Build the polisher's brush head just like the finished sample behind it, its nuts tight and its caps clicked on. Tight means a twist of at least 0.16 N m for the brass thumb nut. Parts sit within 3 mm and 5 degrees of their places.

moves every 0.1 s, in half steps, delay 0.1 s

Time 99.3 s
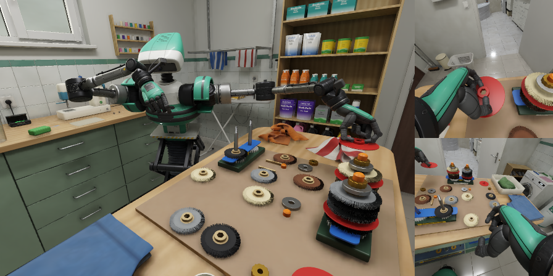C520 R460546444539591514534500406023t516520606i517573608m506543574r490540566l478539560e353526484 L616562404485590460406500535015t517474607i517434608m506455563r490459557l478459551e569535511

L459396537e505488521
L452404542e503488527
L443414549
L432434561
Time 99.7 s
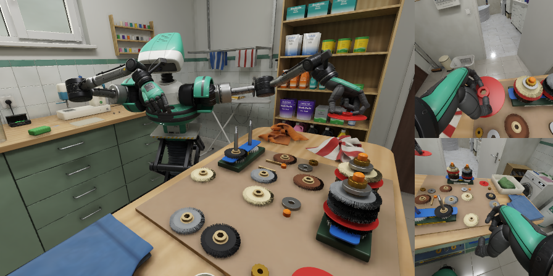C520 R460546444539591514534500406023t516520606i517573608m506543574r490540566l478539560e353526484 L606542412486590460406501535015t517474607i517434608m506455562r490458556l478458551e570531518

L423454569502502501500
L422476571
L427492565
L444500547
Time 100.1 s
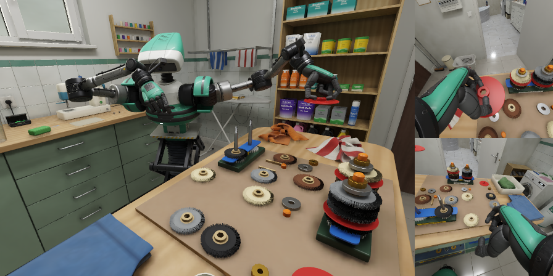C520 R460546444539591514534500406023t516520606i517573608m506543574r490540566l478539560e353526484 L590536426486590460407501535015t517474607i517434608m506455562r490458556l478458551e569525534

L466502529
L483502514
hold
L500498500502500501500
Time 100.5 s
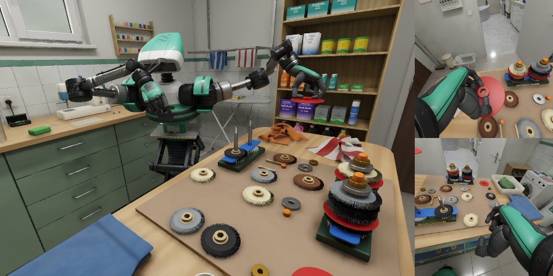C520 R460546444539591514534500406023t516520606i517573608m506543574r490540566l478539560e353526484 L586536430485590460407500536015t517474607i517434608m506455562r490458556l478458551e568525539

hold
hold
hold
B501499504
B503497511
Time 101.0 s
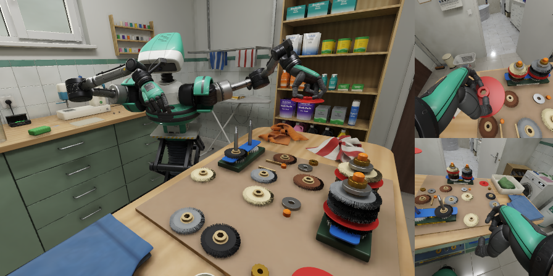C520 R460546444539591514535500406023t516520606i517573608m506543574r490540566l478539560e353526484 L586536431485591461406500535015t517474607i517434608m506455562r490458556l478458551e568524539

B505494520
B506492528
B508490537
B511488545
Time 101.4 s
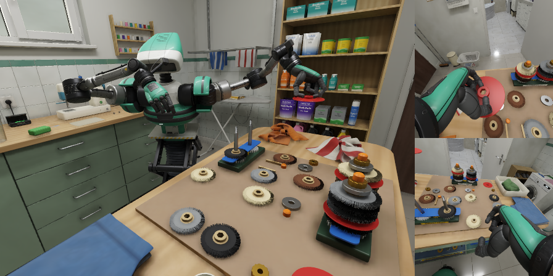C520 R464546444538591517540500409023t516520606i517573608m506543574r490540566l478539560e354526478 L591536438488591460404500529015t517474607i517434608m506455562r490458556l478458551e566524543

L500500500 B513485552
B514484558
B516482565
B518481570
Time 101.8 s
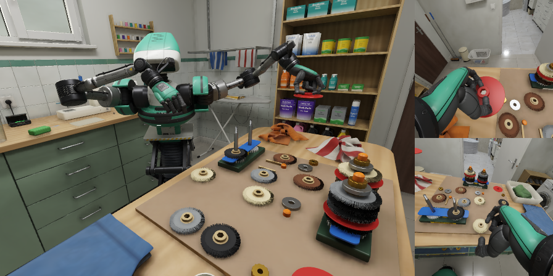C520 R473546443535591523554500416023t516520606i517573608m506543574r490540566l478539560e359526461 L599536458494591458401500514015t517474607i517434608m506455562r490458556l478458551e559525557

B519480575
B519479579
B520478582
B521478584
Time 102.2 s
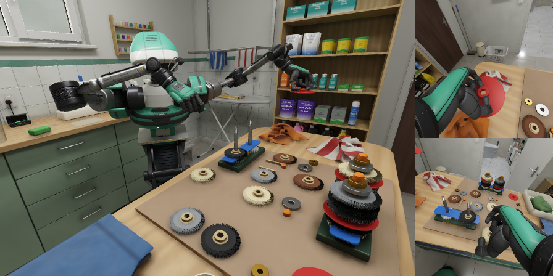C520 R488546446528591531574500433023t516520606i517573608m506543574r490540566l478539560e375526432 L606536492505591458401500488015t517474607i517434608m506455562r490458556l478458551e540525579

B521477585
B521477585
B521477585
B521478583
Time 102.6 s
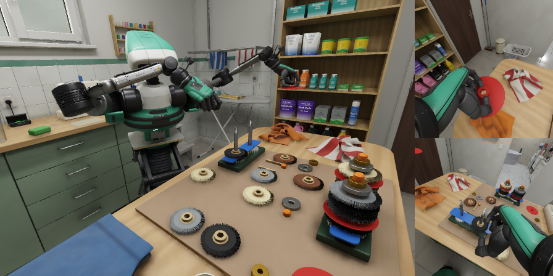C520 R502546452520591537588500453023t516520606i517573608m506543574r490540566l478539560e395526410 L605536526515591460407500464015t517474607i517434608m506455562r490458556l478458551e519525594

B520478581
B520479578
B518480574
B517482568
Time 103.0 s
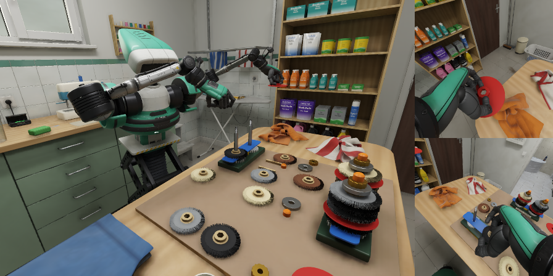C520 R511546459512591540596500472023t516520606i517573608m506543574r490540566l478539560e413526398 L597536553523591464416500446015t517474607i517434608m506455562r490458556l478458551e502525601

B515483563
B514484557
B512486550
B511488542
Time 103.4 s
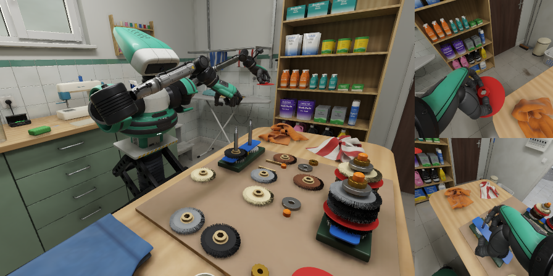C520 R519546468504591542600500491023t516520606i517573608m506543574r490540566l478539560e437526388 L585536576529591470428500430015t517474607i517434608m506455562r490458556l478458551e479525606

B508490535
B506493527
Lt499493497r499499500 B504495518
B502497509
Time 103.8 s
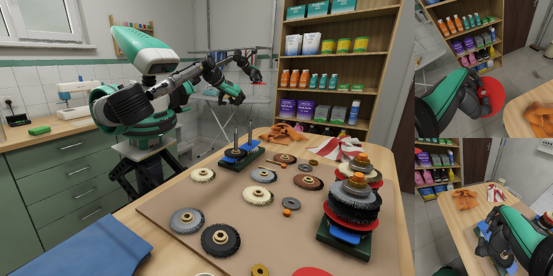C520 R522546472500591542600500500023t516520606i517573608m506543574r490540566l478539560e447526386 L579536586532591472434500425015t517474607i517434608m506455562r490458556l478458551e471525606

hold
hold
hold
hold
hold
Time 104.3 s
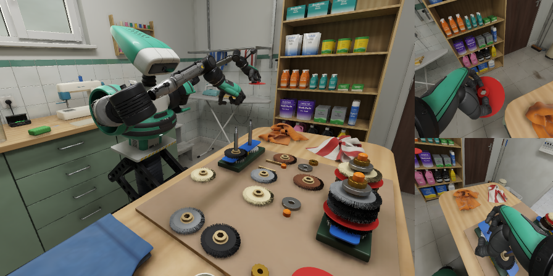C520 R522546473500591542600500500023t516520606i517573608m506543574r490540566l478539560e448526386 L578536586532591472435500424015t516474607i517434608m506455562r490457556l478458551e470524606

R497496489 L495500488500504500500
R495492477 L489502474500508500500
R489484453 L481506451500512500500
R488478431 L475508429500518500500
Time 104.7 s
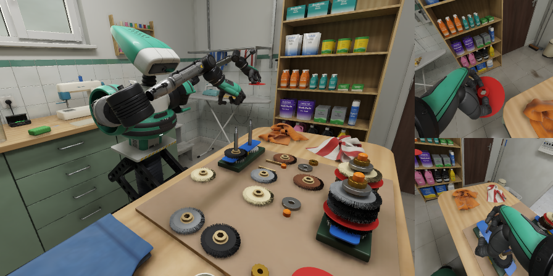C520 R521545468500591542600500500023t516520606i517573608m506543574r490540566l478539560e444526383 L576537581530591471431500428015t516474607i517434608m506455562r490457556l478458551e469525606

R484474413 L469510412500524500500
R482472405 L466512404500526500500
R481470403e442506468 L466514401500528500500
R483468402e447500475 L467514399500528500500
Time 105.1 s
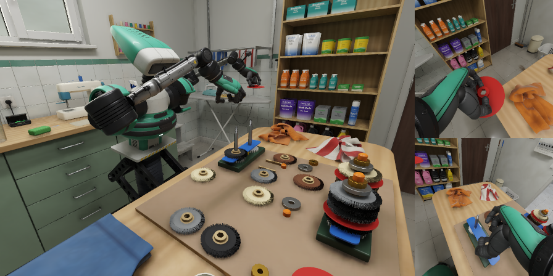C520 R517539449501591542600499500023t516520606i517573608m506543574r490540566l478539560e433529376 L570539561525591466419501442015t516474607i517434608m506455562r490457556l478458551e469526607

R483468402 L467512399499528502500
R482470403 L467512399499528502500
R483474411 L466514401499528502500
R485476423 L466514401500528500500
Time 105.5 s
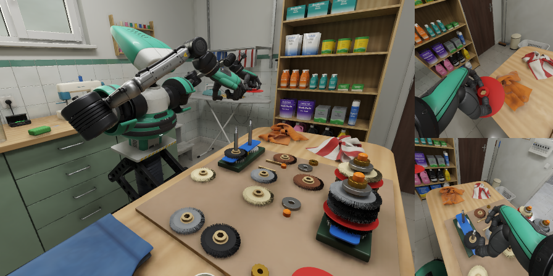C520 R514533428501591542600499500023t516520606i517573608m506543574r490540566l478539560e423530372 L562542539517591462409500459015t516474607i517434608m506455562r490457556l478458551e474527606

R489482446 L468512400500528500500
R493490467499500502500 L468514400500528500500
R499494486 L467514399497528501500
R500498496 L467514399497528501500
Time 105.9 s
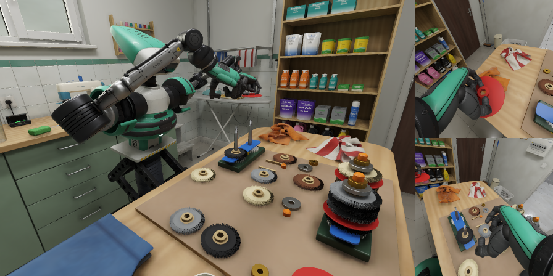C520 R513530420500591542600500500023t516520606i517573608m506543574r490540566l478539560e421530371 L555545517509591459402500478015t516474607i517434609m506455562r490457556l478458551e486531603

L467512402500528500500
L468512400500528500500
L468512400498526499500
L468512398498526499500e586546427
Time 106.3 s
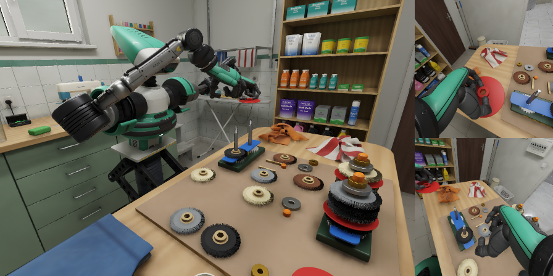C520 R513530420500591542600500500023t516520606i517573608m506543574r490540566l478539560e421530371 L548548496501591458400500498015t516474607i517434609m506455562r490457556l478458551e505540592

L467512399500528500500
L467510399500528500500
L467514399499528502500
L467512399498526499500
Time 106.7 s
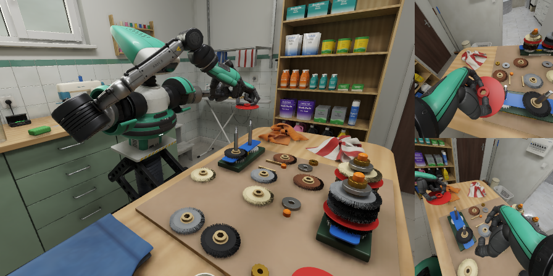C520 R513530420500591542600500500023t516520606i517573608m506543574r490540566l478539560e421530371 L541551474492591459402500518015t516474607i517434609m506455562r490457556l478458551e521549574

L471512408498524499500
L474508419498522499500
L480506441498516499500
L486504463500510500500
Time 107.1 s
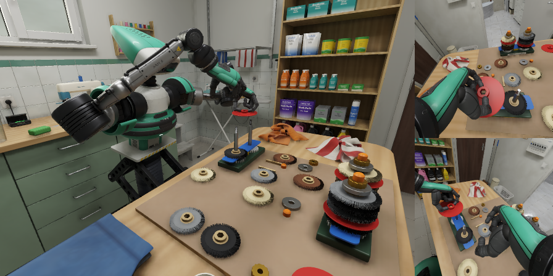C520 R513530420500591542600500500023t516520606i517573608m506543574r490540566l478539560e421530371 L535553457486591460406500534015t516474607i517434609m506455562r490457556l478458551e527552559

L493502484
hold
hold
hold
L500498500
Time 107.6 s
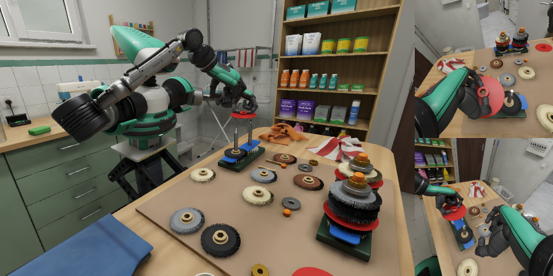C520 R513530420500591542600500500023t516520606i517573608m506543574r490540566l478539560e421530371 L534554455485591461406500535015t516474607i517434609m506455562r490457556l478458551e528553557

hold
L501498503
hold
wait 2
L495502493
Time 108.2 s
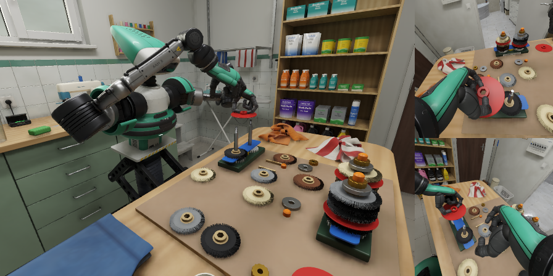C520 R513530420500591542600500500023t516520606i517573608m506543574r490540566l478539560e421530371 L534553455485591461406500535015t516474607i517434609m506455562r490457556l478458551e528553557

L487504482
L479506463e510498465
L472510448e512498449
L466514438e512502438
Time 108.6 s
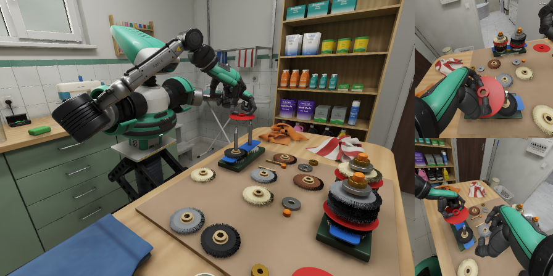C520 R513530420500591542600500500023t516520606i517573608m506543574r490540566l478539560e421530371 L530555448485591461406500535015t516474607i517434609m506455562r490457556l478458551e530553550

L463514439498502499500
L472518455
L483520472
L492524489
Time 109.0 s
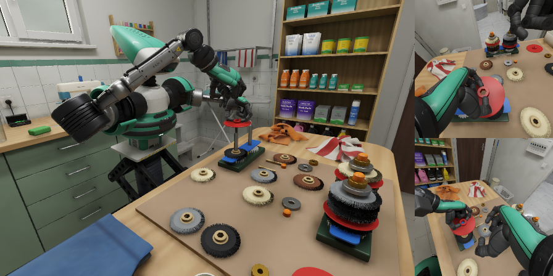C520 R513530420500591542600500500023t516520606i517573608m506543574r490540566l478539560e421530371 L525559438485591461407500536015t516474607i517434609m506455562r490457556l478458551e531554540

L497526496
L499530502
L499530502
L500530500
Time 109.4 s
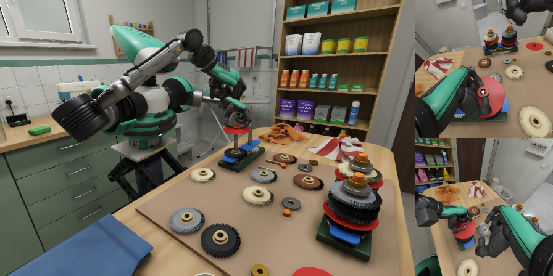C520 R513530420500591542600500500023t516520606i517573608m506543574r490540566l478539560e421530371 L524564438485591460407500536015t516474607i517434609m506455562r490457556l478458551e530556541

L500528500
L500534500
L500540500
L500550500
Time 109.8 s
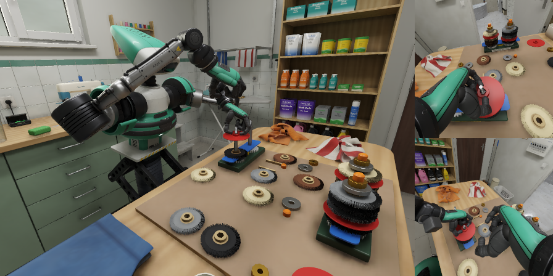C520 R513530420500591542600500500023t516520606i517573608m506543574r490540566l478539560e421530371 L524571438485591460407501536015t516474607i517434609m506455562r490457556l478458551e529560543

L500558500e493518517
L500552500
L500538500
L500526500499498502500
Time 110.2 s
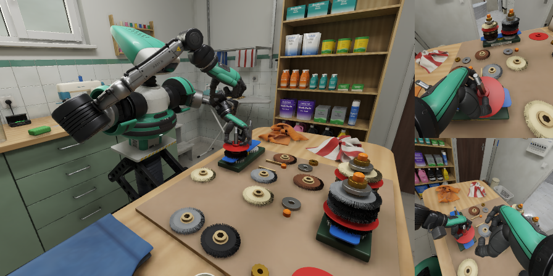C520 R513530420500591542600500500023t516520606i517573608m506543574r490540566l478539560e421530371 L524583438485591460407501536015t516474607i517434609m506455562r490457556l478458551e528564546

L500520500t501495498i501507497
Lt500498499i500503499
Lt500501500i500499500
hold
